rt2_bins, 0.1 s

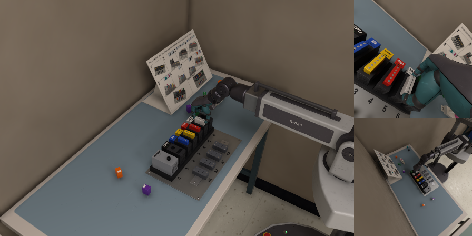R 628 -221 117, -3 2 -100, 95 -31 -4, 24, tips 15 14 122, 15 73 123, 7 33 70, -8 29 65, -17 31 57. Base. Camera 448 968 1142, 18 -74 -65, -97 -24 1

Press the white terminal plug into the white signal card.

0 128 128 128 128 127 128 230 128 128 128 128 128 128 128 128 128 128 128 128 128 128 128 128 128 128
